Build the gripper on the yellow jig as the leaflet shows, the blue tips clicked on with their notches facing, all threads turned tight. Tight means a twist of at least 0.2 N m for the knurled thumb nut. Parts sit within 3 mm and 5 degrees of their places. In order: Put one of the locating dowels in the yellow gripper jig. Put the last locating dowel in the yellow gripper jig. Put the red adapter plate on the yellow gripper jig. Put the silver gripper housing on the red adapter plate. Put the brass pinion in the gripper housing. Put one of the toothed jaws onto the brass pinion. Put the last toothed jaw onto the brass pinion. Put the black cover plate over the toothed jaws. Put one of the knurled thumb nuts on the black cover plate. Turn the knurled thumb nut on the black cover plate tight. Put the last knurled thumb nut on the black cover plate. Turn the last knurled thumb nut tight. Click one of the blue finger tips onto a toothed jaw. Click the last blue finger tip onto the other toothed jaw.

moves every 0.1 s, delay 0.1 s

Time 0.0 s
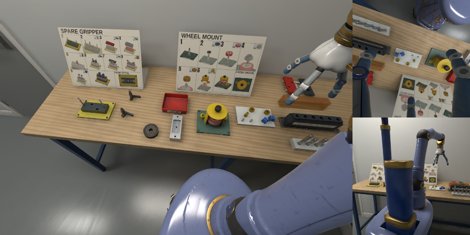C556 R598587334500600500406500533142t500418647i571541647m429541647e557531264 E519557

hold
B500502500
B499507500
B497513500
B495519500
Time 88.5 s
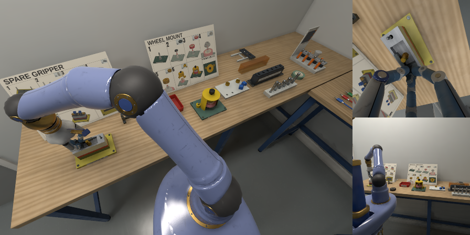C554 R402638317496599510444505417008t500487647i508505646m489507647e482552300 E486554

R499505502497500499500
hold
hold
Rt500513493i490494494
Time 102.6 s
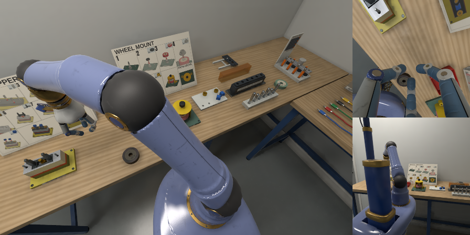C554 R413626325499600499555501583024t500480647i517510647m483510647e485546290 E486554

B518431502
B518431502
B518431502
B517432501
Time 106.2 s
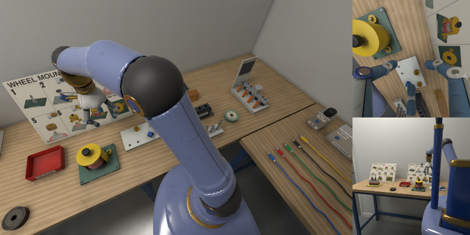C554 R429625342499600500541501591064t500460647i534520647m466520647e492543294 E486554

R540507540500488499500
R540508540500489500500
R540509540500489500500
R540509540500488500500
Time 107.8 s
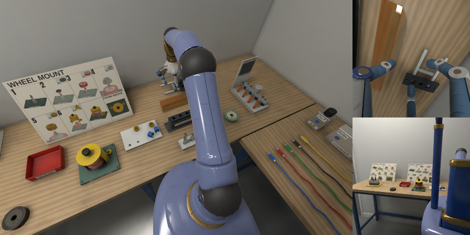C554 R498644412500600499472501596068t500458647i536521647m464521647e514562333 E486554

R532520532501490499500
R522519522501494499500
R512516513501497500500
R505508505501498500500
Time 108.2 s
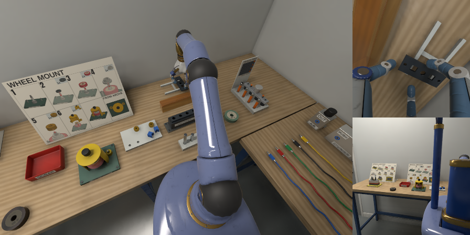C554 R509653423500600499460501592068t500458647i536521647m464521647e520577344 E486554

R502503502
hold
hold
hold
hold
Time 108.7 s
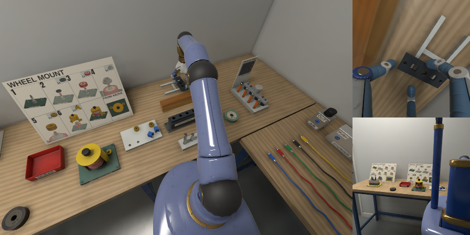C554 R510654424500600499459501591068t500458647i536521647m464521647e521579345 E486554

R499505499
R499511499501500500500
R499513499
R500512500
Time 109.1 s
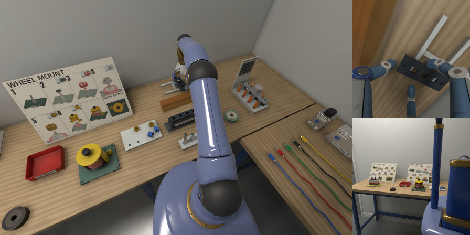C554 R510657424500600500459500591068t500458647i536521647m464521647e520579345 E486554

R500511500
R500508500
R500504500
hold
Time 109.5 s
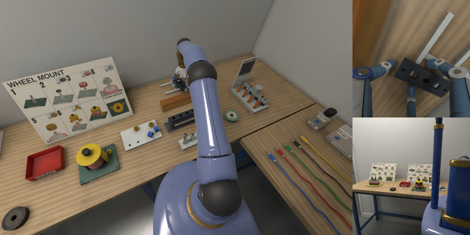C554 R510662424500600500459500591068t500458647i536521647m464521647e520580345 E486554

hold
Rt500503500i498499500m503498500
Rt500505500i496498500m505497500
Rt500505500
Rt500505500i496497500m505497500
Rt500505500i496497500m505497500
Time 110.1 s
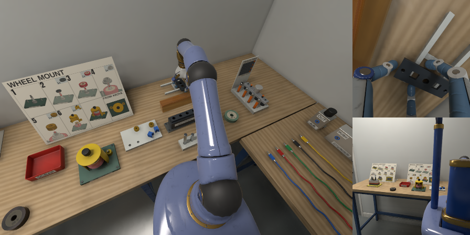C554 R510662424500600501459500591062t500461647i534520647m467519647e520580345 E486554

Rt500505500i496497500m501499500
Rt500501500i495498500
Rt500503499i496498499m505497498
Rt500507497i492496497m512494496
Rt500512496i487493495m517491494
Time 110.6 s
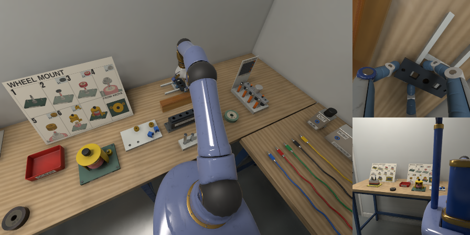C554 R510662424500600500459500591053t500466647i530517647m469517647e520580345 E486554

Ri486493495
hold
hold
R500491500
R500480498
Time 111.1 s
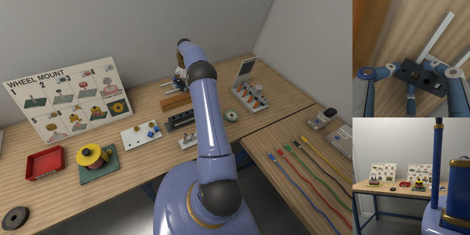C554 R510661424500600500459500591050t500468646i530517646m471516646e520580345 E486554

R496470491500497500500
R491466483500494500500
R485467471500490500500
R480471460499487500500
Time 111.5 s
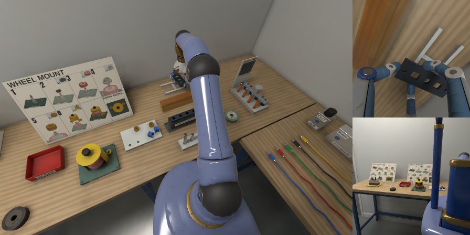C554 R507649419500600501454499589050t500468646i530517646m471516646e520572341 E486554

R475475454499485501500
R474480454498485501500
R472483454498484500500i485493495m515494495
R470485455499484500500
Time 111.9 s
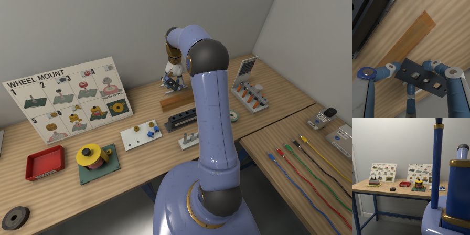C554 R497639399499600500435499576050t500468646i530517646m471516646e518554326 E486554

R469486455499483500500
R468487455498483500500
R466488456498483501500
R465489457498483501500
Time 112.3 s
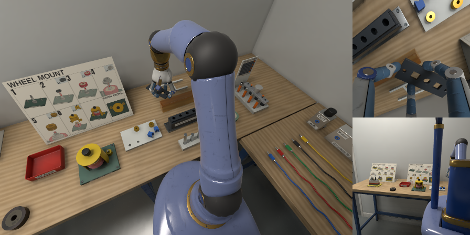C554 R483633380500600500418500558050t500468646i530517646m471516646e517543313 E486554

R464489457498483500500
R462490459499483500500
R461491460499483501500
R461492461499483501500
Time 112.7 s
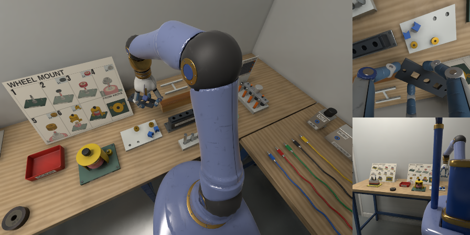C554 R468629362500600499406500535050t500468646i530517646m471516646e515539303 E486554

R460492462499483501500
R458492463498483501500
R457492464498483501500
R456493465499483501500i485494495m516494495
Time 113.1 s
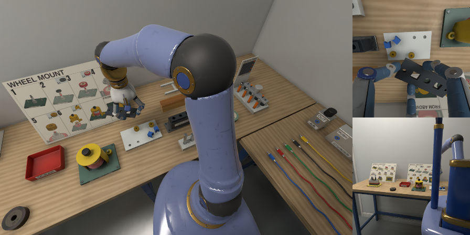C554 R450626345500600497400500510050t500468646i530517646m471516646e511537298 E486554

R456494467499483501500
R455494468499483501500
R454495469499484502500
R453495470499484502500
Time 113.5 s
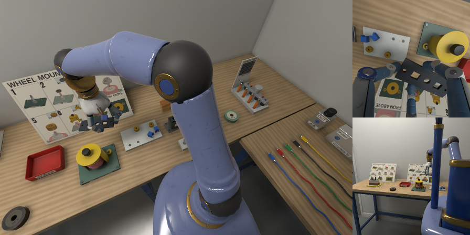C554 R433623332500600496401500487050t500469646i530517646m471517646e503540299 E486554

R455495472500485502500
R459496476500486501500
R468497481499489501500
R479498489500493501500
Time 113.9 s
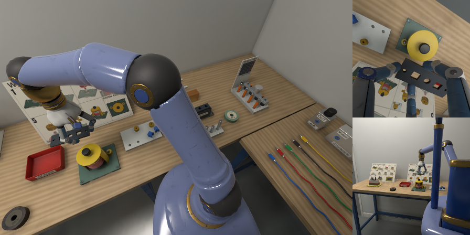C554 R412621319500600495407498463050t500469646i530517646m471517646e491546300 E486554

R490499495500496501500
hold
R500499500500500501500t500508498i484494495m516494495
hold
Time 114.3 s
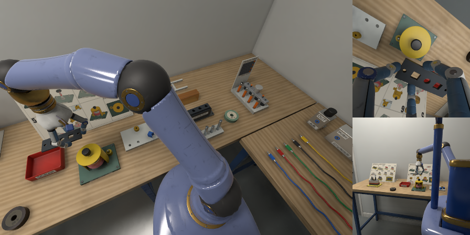C554 R408621316500600495409498458050t500469646i530517646m471517646e487549300 E486554

hold
B495504500
B488510500
B481516500
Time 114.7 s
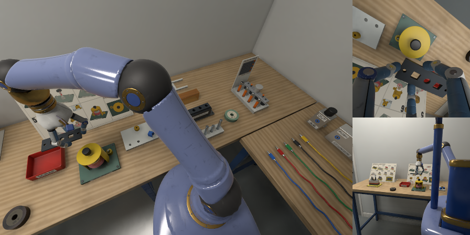C554 R408621316499600495409497458050t500469646i530517646m471517646e487549300 E486554

B477519500
B477518500
B481516500
B487511500
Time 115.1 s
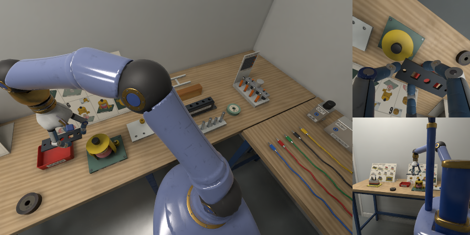C554 R408621316499600495409497458050t500469646i530517646m471517646e488549302 E486554

hold
B499503500
B499506500
B498510500
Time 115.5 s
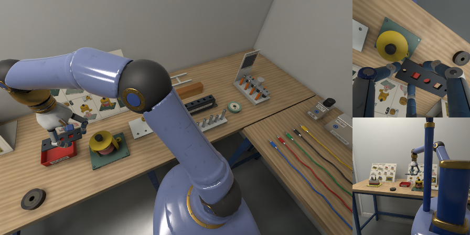C554 R408621316499600495409497458050t500469646i530517646m471517646e487549300 E486554

B497513500
B497516500
B496520500
B496524500
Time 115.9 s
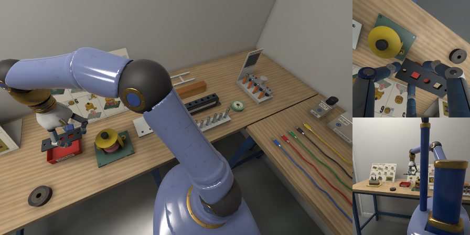C554 R408621316499600495409497458050t500469646i530517646m471517646e488549301 E486554

B495527500
Ri483494494m517495495 B494530500
B494532500
B494535500
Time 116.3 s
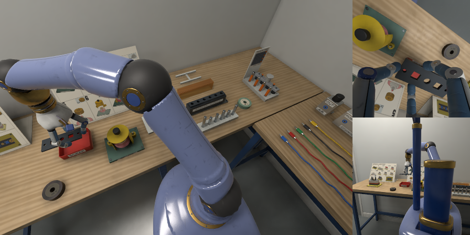C554 R408621316499600495409497458050t500469646i530517646m471517646e489549301 E486554

B493537501
B492539501
B492541500
B492543500
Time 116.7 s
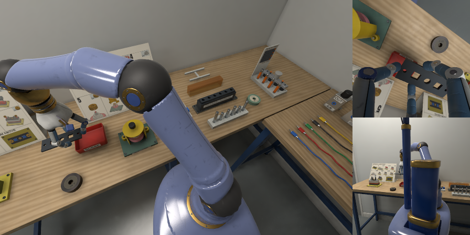C554 R408621316499600495409497458050t500469646i530517646m471518646e489549301 E486554

B491545500
B491545500
B491546500
B491546501
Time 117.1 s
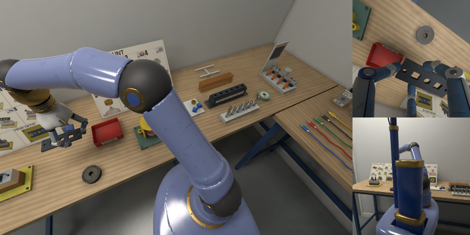C554 R408621316499600495409497458050t500469646i530517646m471518646e489549301 E486554

B491545501
B491546500
B491545500
Rt500506498i483495494 B492545500
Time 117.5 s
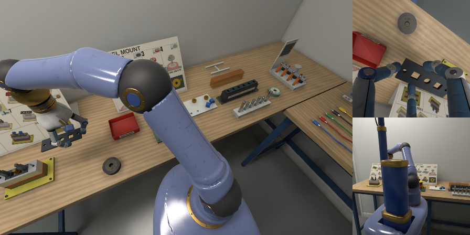C554 R408621316499600495409497458050t500469646i530517646m471518646e489549301 E486554

B492543500
B492543500
B492540501
B492538501
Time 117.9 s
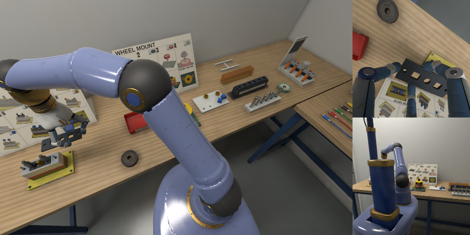C554 R408621316499600495409497458050t500469646i530518646m471518646e489549301 E486554

B493536500
B494534500
B494531500
B494529500
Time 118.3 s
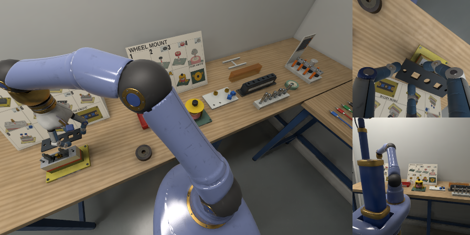C554 R408621316499600495409497458050t500469646i530518646m471518646e489549301 E486554

B495525500
B496522500
B497519500
B497515500
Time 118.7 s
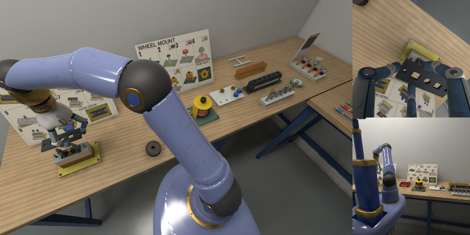C554 R408621316499600495409497458050t500469646i530518646m471518646e488549301 E486554

B497512500
B498508501
B499505500
hold
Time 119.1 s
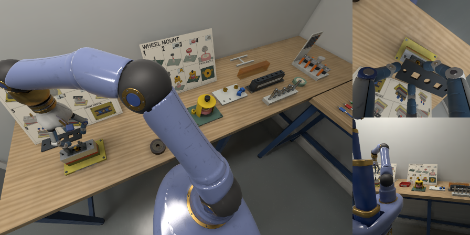C554 R408621316499600495409497458050t500469646i530518646m471518646e487549300 E486554

hold
hold
R500494500
R500491500t500506499m517496495
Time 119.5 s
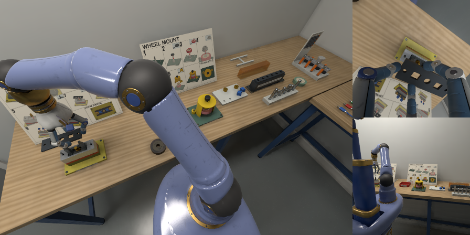C554 R408621316499600495409497458050t500469646i530518646m471518646e487549300 E486554

R500498501
R500510503
R500521504
R500525503
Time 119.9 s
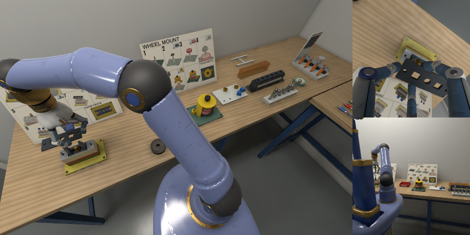C554 R408622317499600495409497458050t500469646i530518646m471518647e487549301 E486554

R500521502
R500515501
R500508500
R500502500
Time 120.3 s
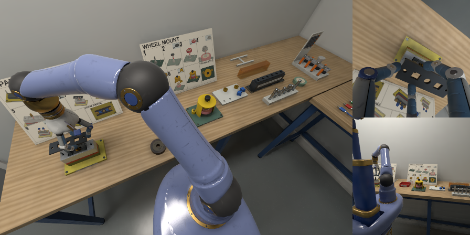C554 R408631318499600495409497458050t500469646i530518646m471518647e485551302 E486554

hold
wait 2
R500503500501501499500
R500506500502502498500
R500508500
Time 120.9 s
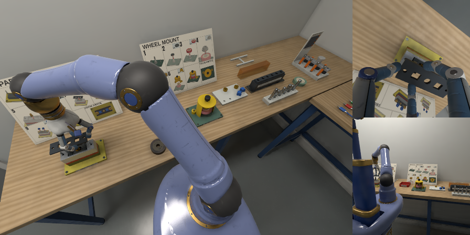C554 R408631318500600496409498459050t500469646i530518646m471518647e485551302 E486554

R501508500
R501508501
R500508501
R499506500
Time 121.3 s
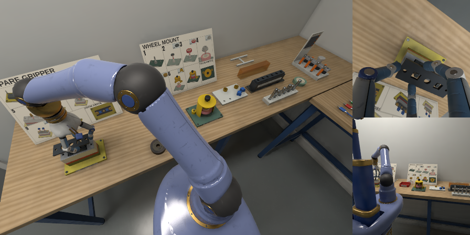C554 R408635318501600497408500460050t500469646i530518646m471518647e484552302 E486554

R500504500
R500503499500500500500
R501502498
R501500500
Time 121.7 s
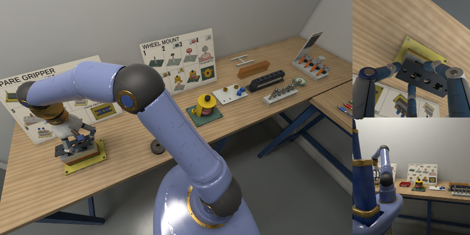C554 R408637318501600497408500460050t500469646i530518646m471518647e483553303 E486554

R501499502
R500500501
R500501498
hold
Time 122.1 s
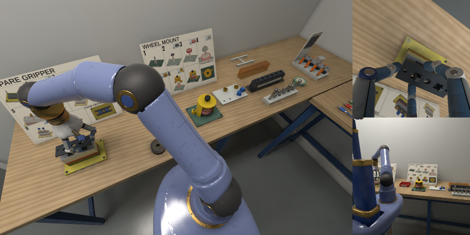C554 R408638318501600497408500460050t500469646i530518646m471518647e483553303 E486554

R500500500
hold
hold
R500499500
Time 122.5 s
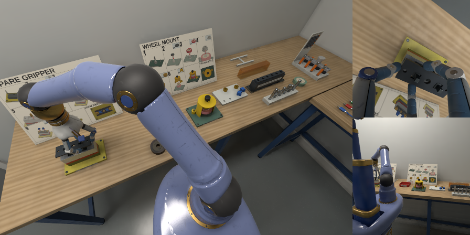C554 R408638318501600497408500460050t500469646i530518646m471518647e483553303 E486554

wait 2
R500502500
R499504501
R498504501
R499504501
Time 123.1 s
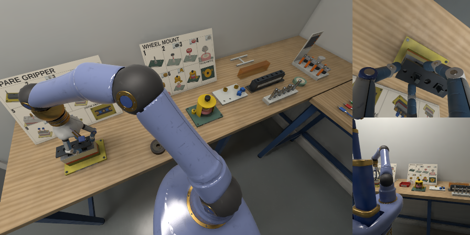C554 R407639318501600497408500460050t500469646i530518646m471518647e483553303 E486554

R501503501
R502502501t500505498m517494494
R502501500
R501501498m517494495
